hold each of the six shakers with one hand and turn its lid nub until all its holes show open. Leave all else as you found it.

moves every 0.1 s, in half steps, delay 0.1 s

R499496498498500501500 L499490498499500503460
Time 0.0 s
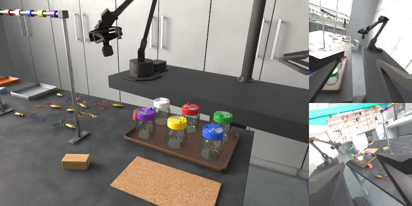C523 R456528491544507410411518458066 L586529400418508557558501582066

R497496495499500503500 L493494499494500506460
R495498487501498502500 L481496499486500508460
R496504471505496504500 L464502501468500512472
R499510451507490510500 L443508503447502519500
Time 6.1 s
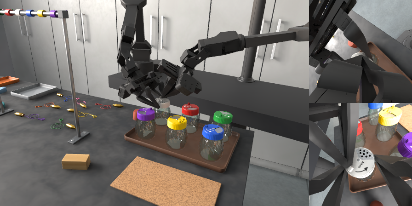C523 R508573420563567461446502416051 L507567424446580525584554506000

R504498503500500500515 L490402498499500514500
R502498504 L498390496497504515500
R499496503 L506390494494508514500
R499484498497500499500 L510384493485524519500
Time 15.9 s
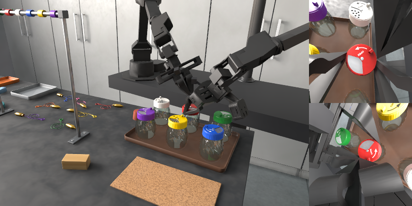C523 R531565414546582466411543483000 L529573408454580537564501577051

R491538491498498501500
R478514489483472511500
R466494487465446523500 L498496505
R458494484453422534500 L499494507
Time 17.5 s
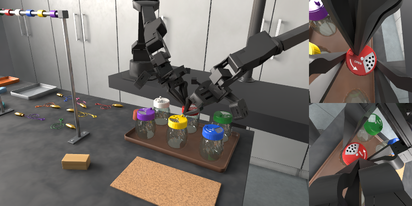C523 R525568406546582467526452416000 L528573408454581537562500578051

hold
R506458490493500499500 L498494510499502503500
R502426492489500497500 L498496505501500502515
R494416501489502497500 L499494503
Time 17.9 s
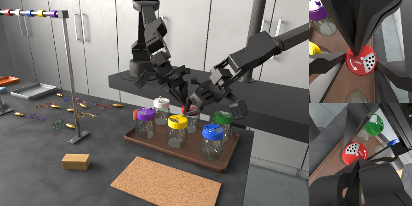C523 R525568406546583467526452416000 L528573408454581537562500578059

R482410509489504497500 L499492503
R473410512487510493500 L496482500500500504500
R469420514488518490500 L494468501
R476428506488524486500 L490444498498500510500
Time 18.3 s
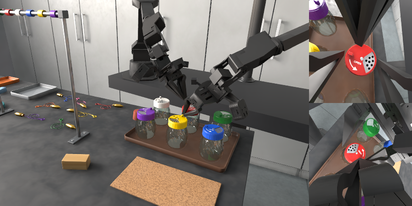C523 R523562409546581465522451416000 L528573408454581537562500578066

R487436493487528484500 L490418494498498513500
R501454472489530483500 L495398487498496513500
R513472452492532484500 L506382477499488512500
R527476431492532484500 L513386452499472512500
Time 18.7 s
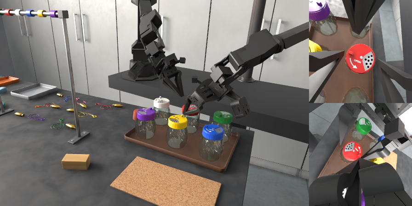C523 R521560406546577456505449414000 L529569407453581536561500580066

R540482413492530484500 L524406426499454512500
R549486400491528482500 L531430397499442512500
R552484393489528483500 L537444374499436512500
R551484396488528486500 L540454363499432512500
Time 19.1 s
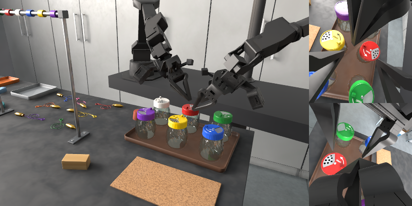C523 R527559393545572447485447416000 L534563394445581523537499593066

R548486407488526486500 L539458368499432512500
R540488427489522488500 L530460391498440510500
R530488446491516491500 L521460421497454511500
L510456451497470511500
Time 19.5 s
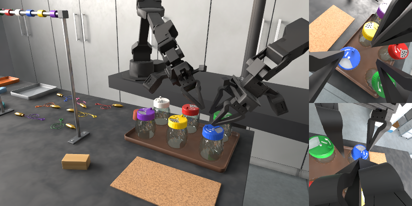C523 R533561381541568439471447421000 L540564377441581504503498600066

hold
R507478487
hold
L494458494
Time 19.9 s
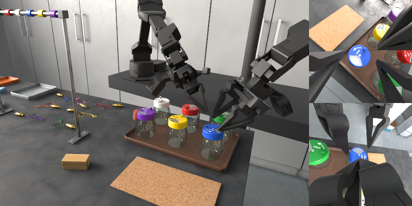C523 R534561380541567438469446421000 L541565374440580500497498600066

R507480492 L489478492498498508500
R507482492493498499500 L483504489497498506500
R509484491 L481524490
R510486490 L484540491
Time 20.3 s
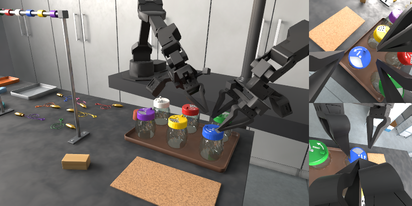C523 R534561379541567438470446422000 L540566373440580499497499600066

R510490490493498499500 L488532495498500501500
R512492489493496499500 L494522497498500501492
R511492487491496500500 L496510497
R511490487 L496500497499500503478
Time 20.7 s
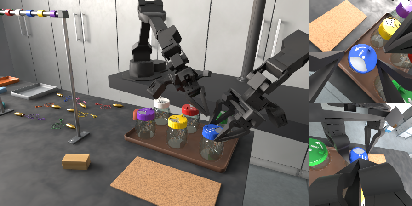C523 R535563379541567438471445422000 L539572373440580499497500600058

R510488488493498499500
R510484488
hold
hold
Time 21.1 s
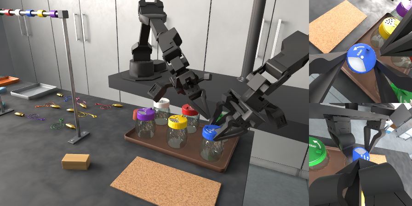C523 R535565378542566438472444422000 L539572373440580499497500600051

L497496499501498502490
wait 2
R504488491496498500500
R503500489
R500512491497498499500
R495516491495494503500
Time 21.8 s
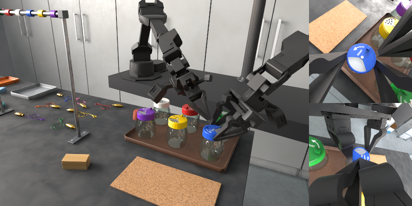C523 R536566378542567438473444422000 L539572373440580499497500600051

R487502480481474524500 L496496502501500502500
R480490467464450547500 L496496505
R485490463456436562500
R495490464452430566500
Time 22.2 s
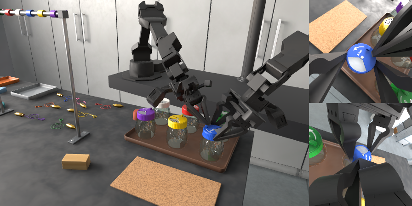C523 R535568376542566438496433426000 L539572373440580499497500600051

R508488468452430566500
R518484470450428567500
R524482473451426569500 L496496502
R533484478449426570500
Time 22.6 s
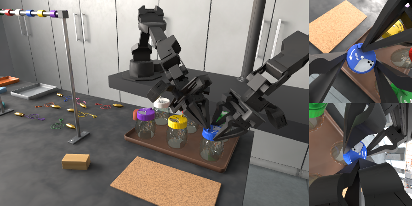C523 R535568371542566438549426454000 L539572373440580499497500600051

R543484486453430566500 L497496499
R548486493458438558500
R542488498471456540500
L496496502498500501500
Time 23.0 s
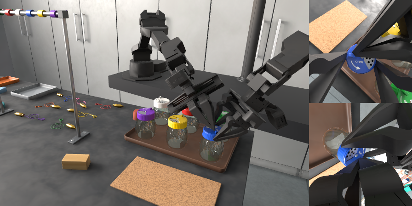C523 R538567368541566437583444495000 L539572372440580499496499600051

hold
R538490507
R535482506 L496496502
R523444501492496498500 L497494499
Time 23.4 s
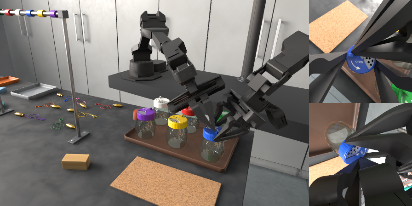C523 R538567368540566437586449501000 L539572372440580498496499600051

R510404497486498496500 L498494496499500503515
R500390504486500496500 L500492496
R490384515488502495500 L500488496
R483380523495502491500 L499480494499498503500
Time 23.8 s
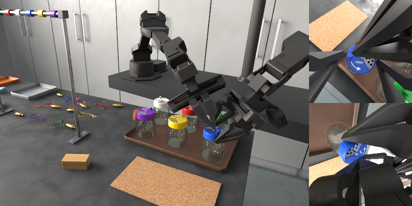C523 R538565369541566437586449502000 L539572372440580498496499600066

R481388524502502490500 L497466495498498505500
R484416522511502487500 L494446494498498508500
R493440524518504488500 L494424497497500511500
R505434538518502488500 L501408502496502514500
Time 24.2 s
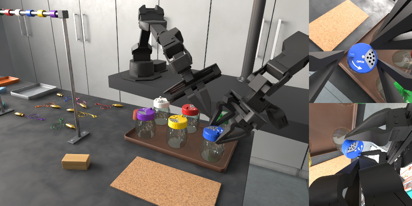C523 R535562374543571444584445495000 L539572372441580498496499600066

R516418552514502488500 L511394512498506517500
R527414567513502491500 L528402540497514524500
R537414578513504491500 L543422568497520529500
R539426574514504492500 L549442587497522533500
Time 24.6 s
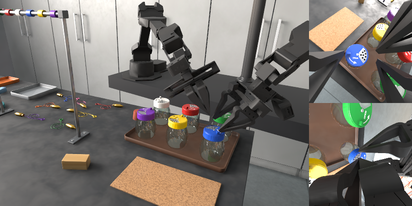C523 R538561383545577454581443485000 L543564376435576502503500600066

R539438565512502493500 L552458597500520534500
R532442551509502495500 L551468591503518532500
R529444537504502495500 L542474575504516529500
R522442525501502497500 L527472551506510524500
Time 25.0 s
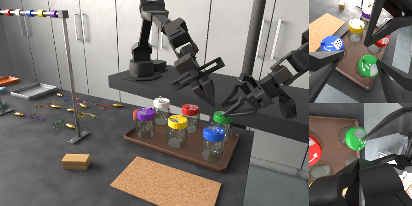C523 R543562392545581462580445476000 L551564391427567512518502598066

L513470529505504518500
hold
hold
hold
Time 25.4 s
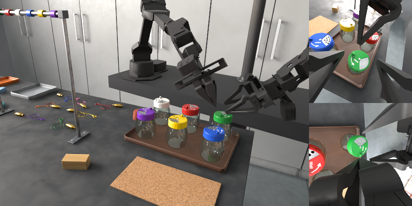C523 R544562394544582464580446474000 L553564394424564514519501598066

R506442499 L491492505500500504500
R508452498491500496500 L487518505499498503500
R509470500494502497500 L488540507500498500500
R509486500497502495500 L492556506501498497500
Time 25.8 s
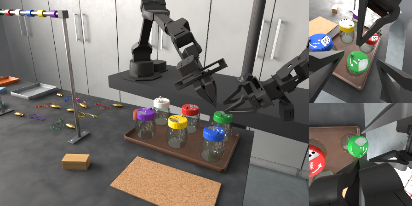C523 R544563394544582464580446474000 L552567395424563514519501598066

R509494500500502496500 L497546506
R509500500500502496500 L498532505504498498492
R509504500 L500518504
R509506500501504497500 L500508504503500501485
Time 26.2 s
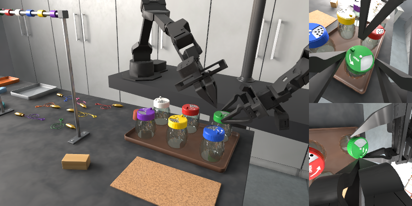C523 R545564394545582464579445473000 L552573395424564513518500598058

R509502500
R507500501
hold
hold
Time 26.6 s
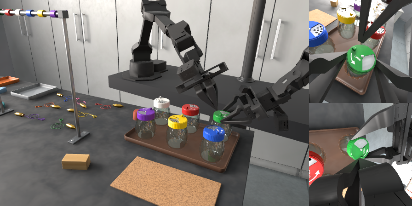C523 R545565394545582465578445471000 L551573395424564513518500598051

L502500504500502500490
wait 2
R506494494
R509500491497500499500
R510510493497498499500
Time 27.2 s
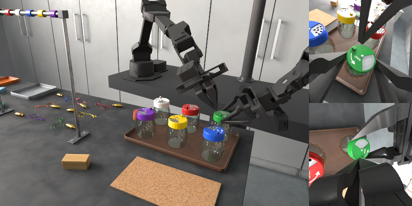C523 R545567394545582465578445471000 L551573395424564513518500598051

R512512493494494501500
R523500488479468511500 L501500506
R535492484463438524500
R543490484450414538500
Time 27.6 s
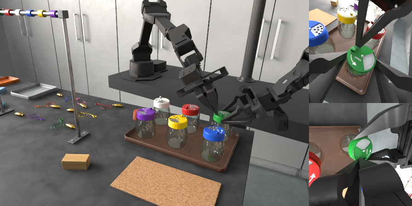C523 R546568393545582464584448486000 L551573395424564513517500599051

R548490488446402542500
R547492495444398543500 L500500504
R546490501444398543500 L500500504500502500500
R542484507444400543500
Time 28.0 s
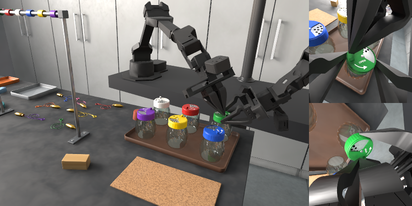C523 R551567391545582464584474547000 L551573395424564513517500599051

R538474512443402542500 L501500502
R533464512441402543500
R532452513440404541500
R529452516447416537500 L501500502
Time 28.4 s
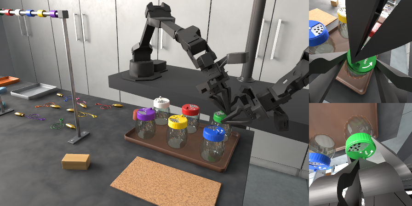C523 R554567392545582464548512587000 L551573395424564514517499599051

R528452519457432530500 L500500500
R525452516471456518500
hold
R518452509489490501500
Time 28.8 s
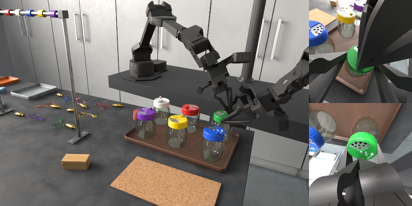C523 R556567394544583464518531593000 L552573395424564514518500598051

hold
L499502498500498500500
hold
hold
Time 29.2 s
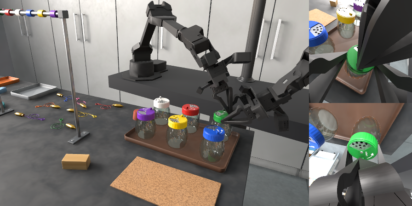C523 R556567394543583464517532593000 L551573395424563514518500598051

R516426501489498497500 L501500502500500500500
R512406496486500494500 L500498504501500502515
R504398500488502495500 L502498504
R495392503492506493500 L502494504
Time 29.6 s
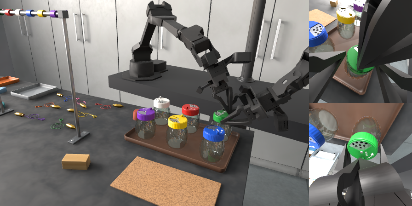C523 R556566395543583464517532593000 L551573395424563514518500598066

R490386503498516488500 L499486503501500502500
R488390499506530481500 L496472502500500504500
R483410498518550475500 L491454500498500508500
R478430496530566471500 L483432498497500511500
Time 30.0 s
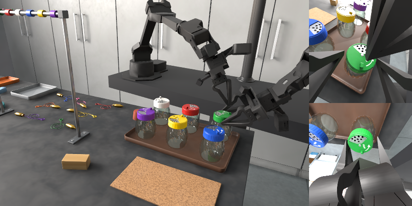C523 R554561396543584466532521592000 L552574395424564514518499598066

R462430497537576467500 L480408497496500514500
R443422499538582464500 L473394496
R419420500538584464500 L459410499497502511500
R395420503538586464500 L439436501497502506500
